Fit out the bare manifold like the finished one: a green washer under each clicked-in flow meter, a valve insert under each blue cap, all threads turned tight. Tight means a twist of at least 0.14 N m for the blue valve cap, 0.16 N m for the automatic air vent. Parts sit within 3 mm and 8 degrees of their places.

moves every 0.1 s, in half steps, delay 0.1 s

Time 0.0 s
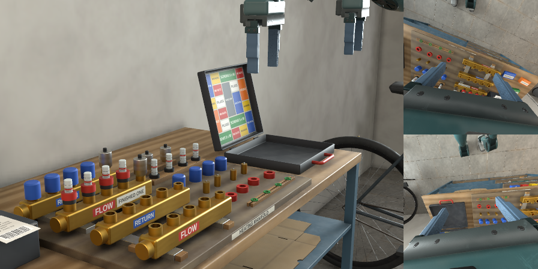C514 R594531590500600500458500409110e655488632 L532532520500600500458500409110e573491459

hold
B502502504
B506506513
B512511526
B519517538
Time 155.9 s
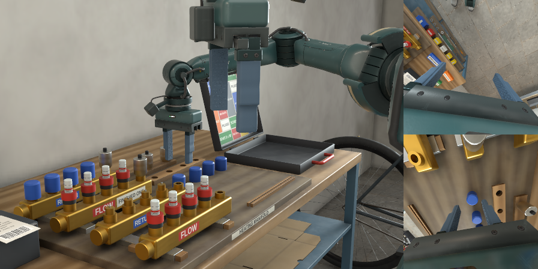C514 R487600583500600500416500554049e557529605 L510532404500600500521500402110e580491380

R500514500
R500506500
hold
hold
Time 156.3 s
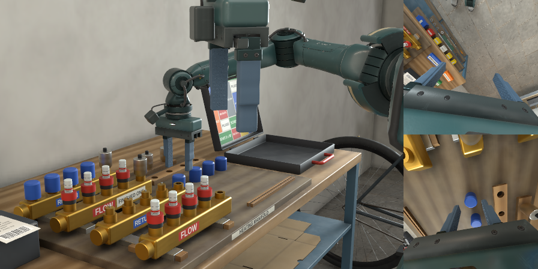C514 R487603584500600500416500554049e557529605 L510532404500600500521500402110e580491380

hold
R500512500
R498526501500500500492
R498536501
R499536498
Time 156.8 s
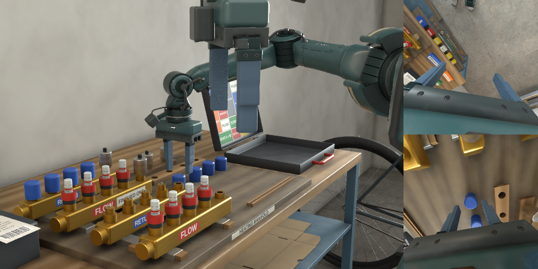C514 R487608584500600500416500554041e556530605 L510532404500600500521500402110e580491380

R499526498
R500510500
hold
R501500502500500500484
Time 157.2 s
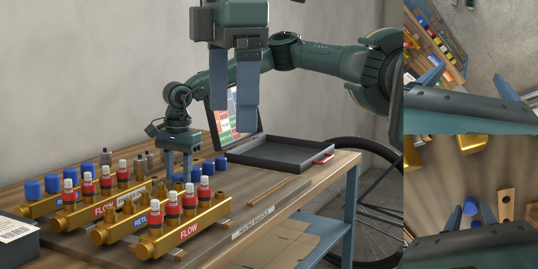C514 R487611584500600500416500554041e555531604 L510532404500600500521500402110e580491380

hold
R500502500
hold
hold
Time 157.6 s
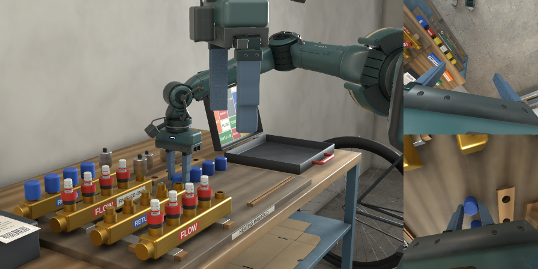C514 R487611584500600500416500554033e555531604 L510532404500600500521500402110e580491380

R500502500500500500492
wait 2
R501478497500490500500
R498450492500478500500
R490426476500456500500
R486416457500438500500
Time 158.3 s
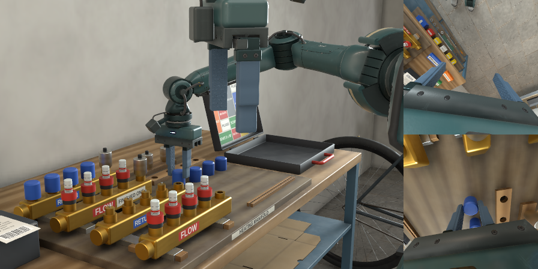C514 R486601581500600500407500538033e556529605 L510532404500600500521500402110e580491380

R478422436500428500500
R471436422499422498500
R469452414501422497500
R466462406500424500500
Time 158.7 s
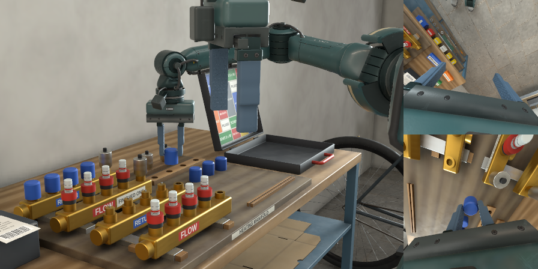C514 R481588568500600500401500489033e547524598 L510532404500600500521500402110e580491380

R464472402500424500500e449476442
R466480401500422500500
R464486398498422501500
R465492400498424501500
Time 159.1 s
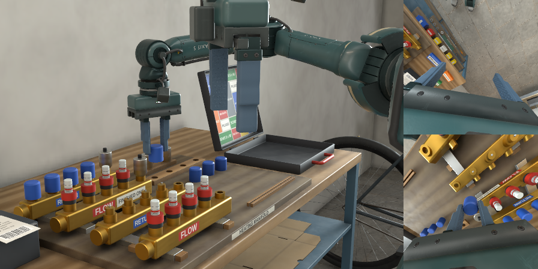C514 R473582544500600500428500431033e536520584 L510532404500600500521500402110e580491380

R464496398500422500500
R465500400500422500500
R464504398498422501500
R463506401499424503500
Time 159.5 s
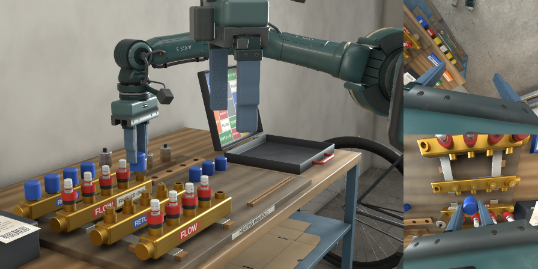C514 R466582524501600500472500404033e525522565 L510532404500600500521500402110e580491380

R466510406501424502500
R470512413500428500500
R477512435498446501500
R485510460499468503500
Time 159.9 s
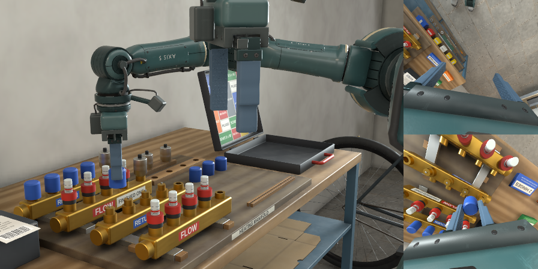C514 R458584503501600500529500404033e521526544 L510532403500600500521500402110e580491380

R492508484501486502500
R497508495500496500500
R498506501
hold
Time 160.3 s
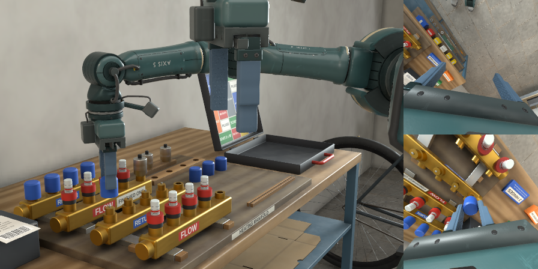C514 R457586500500600500535500406033e520528541 L510532404500600500521500402110e580491380

hold
hold
R500512500
R499524498
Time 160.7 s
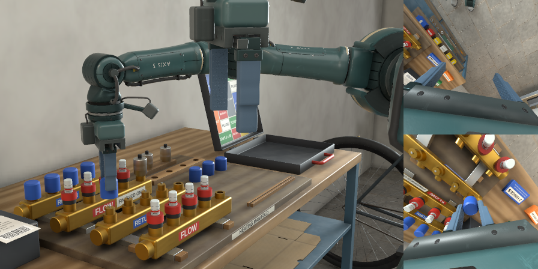C514 R457587500500600500535500406033e520528541 L510532404500600500521500402110e580491380

R499534498
R500534500500502500500
R500528500500514500500
R500520500500532500500
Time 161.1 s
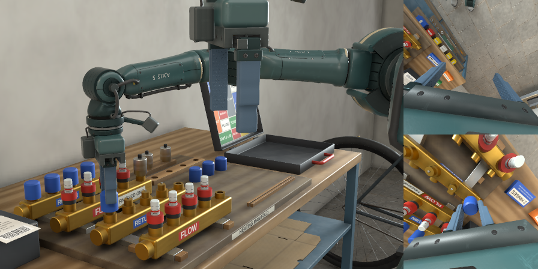C514 R457594500500600500528500404033e520531541 L510532404500600500521500402110e580491380

R500510500500560500500e502496499
R500504500500584500500
R500500500500598500500
R500500500500598500500
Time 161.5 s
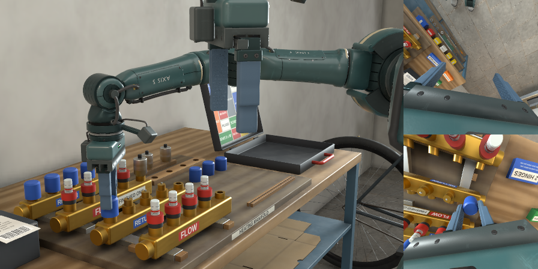C514 R457595500500600500465500406033e520531540 L510532404500600500521500402110e580491380

R500504500500574500500
R500506500500552500500
R500506500500540500500
R500504500500538500500
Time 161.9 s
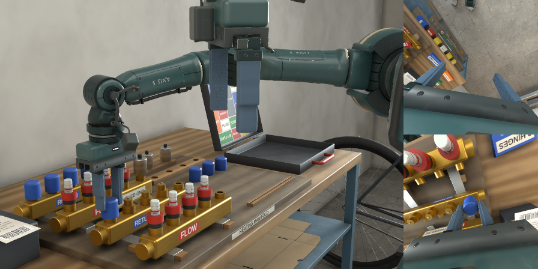C514 R457596500500600500431500428033e520531540 L510532404500600500521500402110e580491380

R498502501500548500500
R498502501500560500500
R498504501500578500500
R500504500500594500500
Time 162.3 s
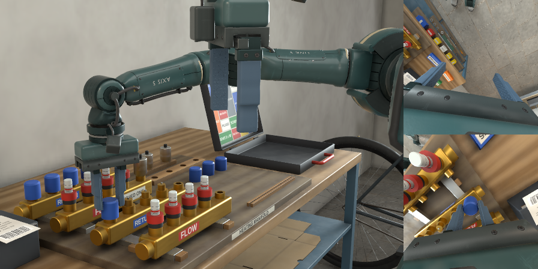C514 R457596500500600500407500463033e520531540 L511532404500600500521500402110e580491380

R500502500500600500500
R500502500500602500500
R498502501500600500500e500492496
R498502501500600500500
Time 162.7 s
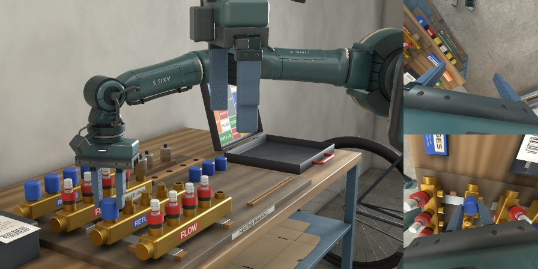C514 R457596500500600500411500545033e520530540 L511532404500600500521500402110e580491380

R498502501500602500500
R498502501500600500500
R498502501500600500500
R497502499500600500500
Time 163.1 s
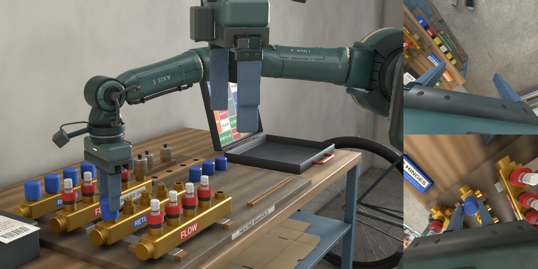C514 R457596500500600500457500591033e520529540 L511532404500600500521500402110e580491380

R497502499500602500500
R498502501500602500500
R498502501500600500500
R498502501500602500500e500490493
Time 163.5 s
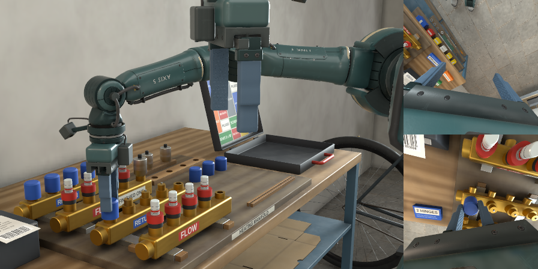C514 R457597500500600500540500592033e520528539 L511532404500600500521500402110e580491380

R497502499500602500500
R497502499500602500500
R497502499500600500500
R497502499500600500500
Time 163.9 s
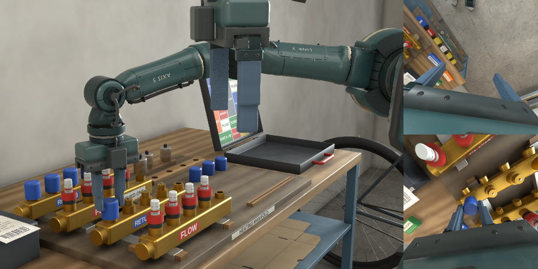C514 R457597500500600500588500547033e521527538 L511532404500600500521500402110e580491380

R498502501500602500500
R498502501500602500500
R497502499500600500500
R497502499500596500500
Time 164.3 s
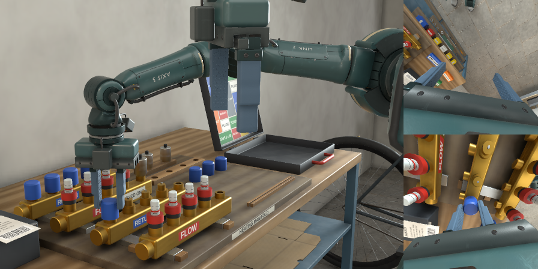C514 R457597500500600500596500472033e521526537 L511532404500600500521500402110e580491380

R497502499500578500500
R497502499500554500500
R500502500500528500500
hold
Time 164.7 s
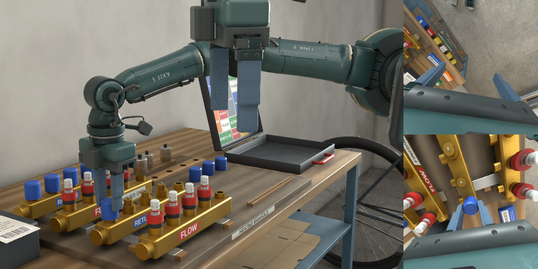C514 R457597500500600500576500435033e521525537 L511532404500600500521500402110e580491380

hold
hold
R499502498500498500510
R499502498500492500508
R500502500500468500500
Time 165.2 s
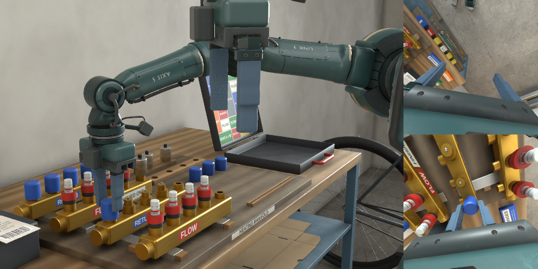C514 R457597500500600500577500437040e521525537 L510532404500600500521500402110e580491380

R500500500500440500500
R500500500500416500500
R498500501500400500500
R500500500500392500500
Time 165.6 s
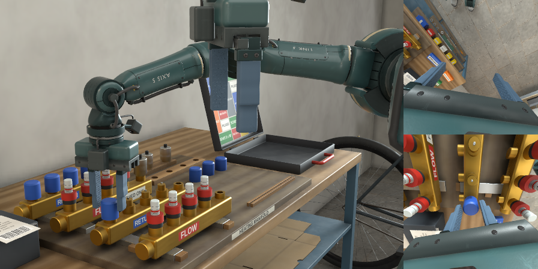C514 R457597500500600500600500500041e521526537 L510532404500600500521500402110e580491380

R500500500500392500500
R501500502500392500500
R501500502500392500500
R500500500500392500500
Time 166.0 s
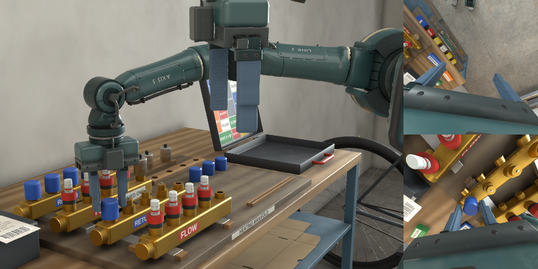C514 R457597500500600500576500565041e520528539 L510532404500600500521500402110e580491380

R499500498500392500500
R500500500500392500500
R500500500500392500500
R500500500500394500500
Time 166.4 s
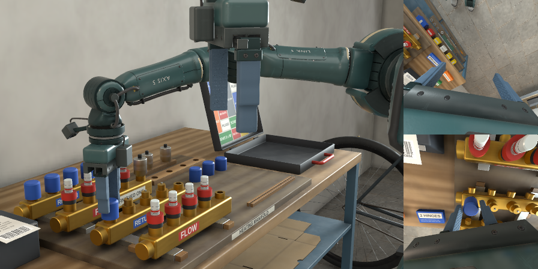C514 R457597500500600500504500600041e520529539 L510532404500600500521500402110e580491380

R500500500500392500500
R500500500500392500500
R500502500500392500500
R500502500500394500500
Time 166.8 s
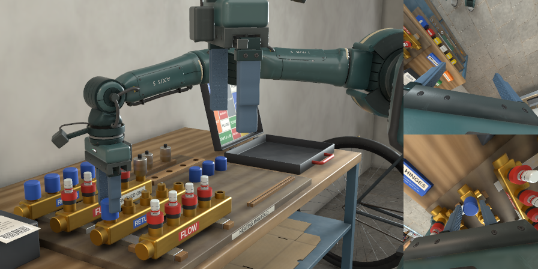C514 R457597500500600500423500564041e520531540 L510532404500600500521500402110e580491380

R501500502500392500500
R500500500500392500500
R500500500500392500500
R500500500500392500500
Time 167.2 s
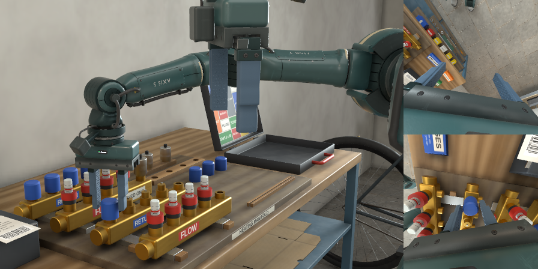C514 R457597500500600500400500498041e520532540 L510532404500600500521500402110e580491380

R500500500500392500500
R500500500500392500500
R500500500500392500500e500498500
R500500500500392500500
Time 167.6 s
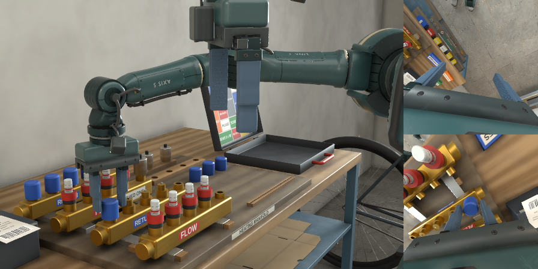C514 R457597500500600500433500425041e520532541 L510532404500600500521500402110e580491380

R500500500500394500500
R500502500500394500500
R500500500502396499500
R500498500502416499500
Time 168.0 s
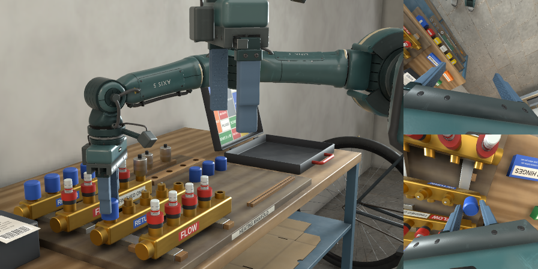C514 R457597500500600500507500400041e520533541 L510532404500600500521500402110e580491380

R500500500500442500485
R500500500500468500500
R500500500500492500500
R500500500500526500500
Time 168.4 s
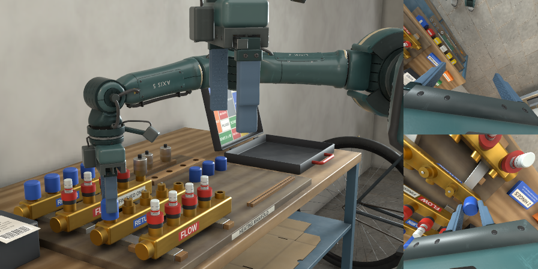C514 R457597500500600500534500406033e520533541 L510532404500600500521500402110e580491380

R500500500500558500500
R500500500500586500492
R500500500500604500500
R500500500500606500500
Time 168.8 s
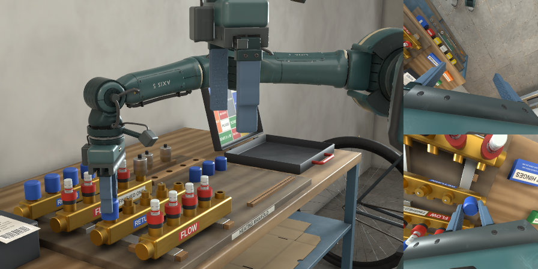C514 R457597500500600500475500403032e520533541 L510532404500600500521500402110e580491380

R500500500500608500500e501488497
R500500500500610500500
R500500500500610500500
R500500500500610500500
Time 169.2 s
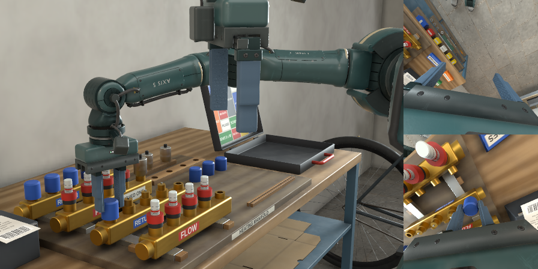C514 R457597500500600500408500462032e520531540 L510532404500600500521500402110e580491380

R500500500500610500500
R500500500500608500500
R500500500500610500500
R500500500500610500500
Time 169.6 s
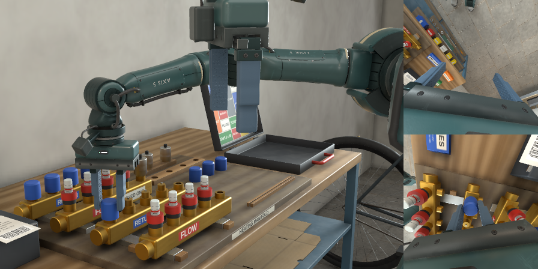C514 R457597500500600500410500543032e520531540 L510532404500600500521500402110e580491380

R500500500500610500500
R500500500500610500500
R500500500500610500500
R500500500500610500500
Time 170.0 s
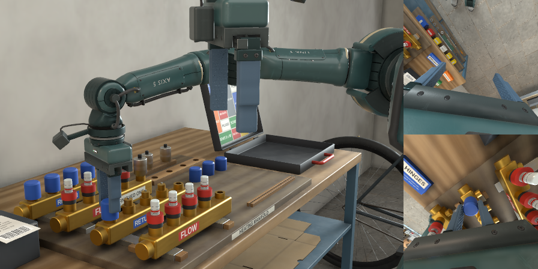C514 R457597500500600500470500595032e520530540 L510532404500600500521500402110e580491380

R500500500500610500500
R500500500500608500500e502488496
R500500500500608500500
R500500500500610500500
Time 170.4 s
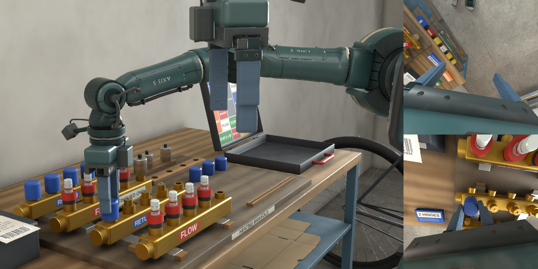C514 R457597500500600500540500592032e520529539 L510532404500600500521500402110e580491380

R500500500500612500500
R500500500500610500500
R500500500500610500500
R500500500500610500500
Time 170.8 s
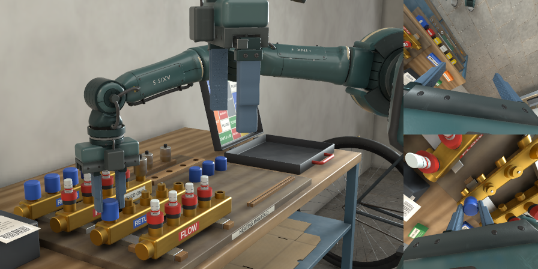C514 R457597500500600500595500532032e520528539 L510532404500600500521500402110e580491380

R500500500500610500500
R500500500500610500500
R500500500500604500500
R500498500500586500500
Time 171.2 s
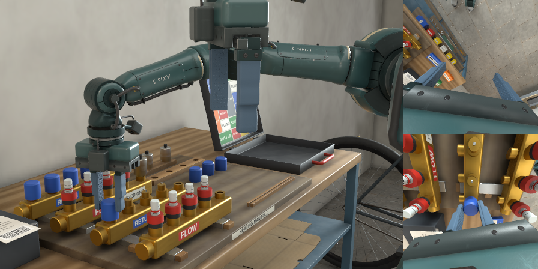C514 R457597500500600500588500453032e521527538 L510532404500600500521500402110e580491380

R500498500500558500500
R500498500500530500500
hold
hold
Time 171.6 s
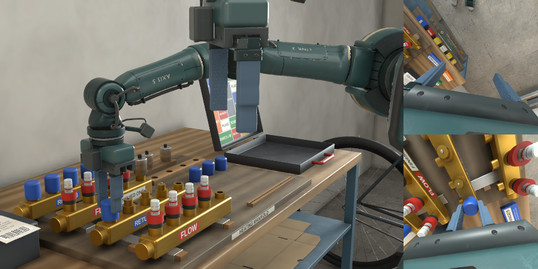C514 R457597500500600500572500430032e521527538 L510532404500600500521500402110e580491380

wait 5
R500496500500498500510
R500496500500492500508
R500498500500468500500
R500502500500440500500
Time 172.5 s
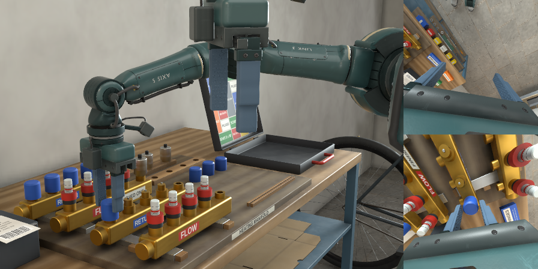C514 R457597500500600500583500443040e521527538 L510532404500600500521500402110e580491380

R500502500500414500500
R501500502500398500500
R501500502500392500500
R500500500500392500500e500500500
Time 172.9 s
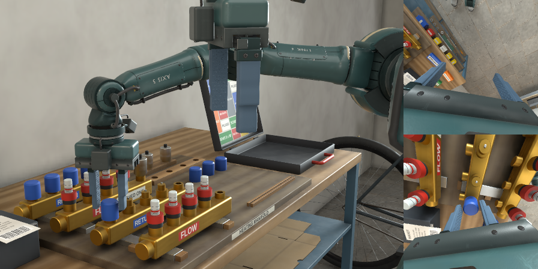C514 R457597500500600500599500516040e520528539 L510532404500600500521500402110e580491380

R499502498500392500500
R499500498500392500500
R500500500500392500500
R501500502500392500500
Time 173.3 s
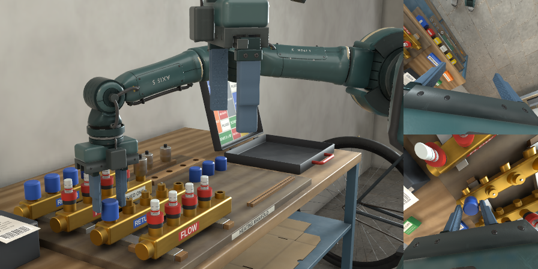C514 R457597500500600500556500583040e520529539 L510532404500600500521500402110e580491380

R501502502500392500500
R500500500500390500500
R500500500500390500500
R500500500500392500500
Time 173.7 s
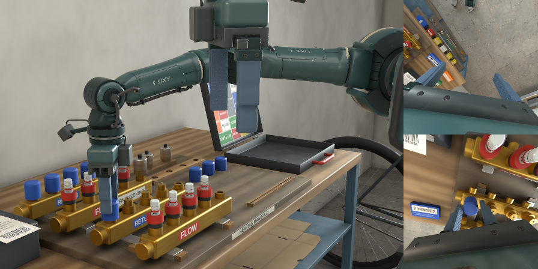C514 R457597500500600500476500597040e520530540 L510532404500600500521500402110e580491380

R500500500500392500500
R500500500500392500500
R500500500500392500500
R500500500500392500500
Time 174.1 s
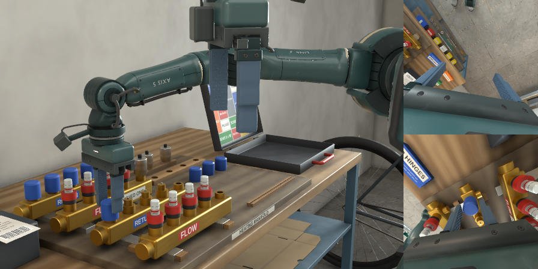C514 R457597500500600500413500549040e520531540 L510532404500600500521500402110e580491380

R500500500500390500500
R500500500499392498500
R500500500500392500500
R500500500500390500500e500500500
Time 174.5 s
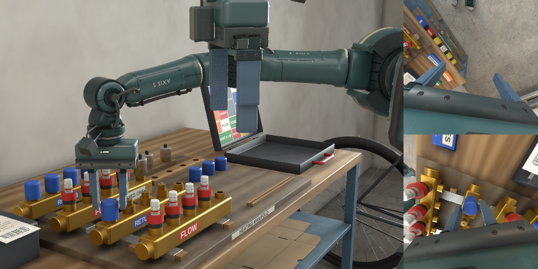C514 R457597500500600500402500479040e520532541 L510532404500600500521500402110e580491380

R500500500500390500500
R499500498500392500500
R500502500500392500500
R500502500500390500500
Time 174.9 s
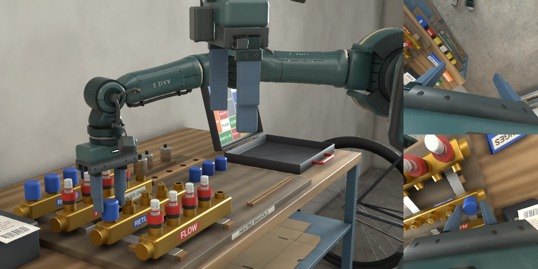C514 R457597500500600500448500415040e520533541 L510532404500600500521500402110e580491380

R501500502500390500500
R500498500500396500500
R500500500500418500500
R500500500500442500485
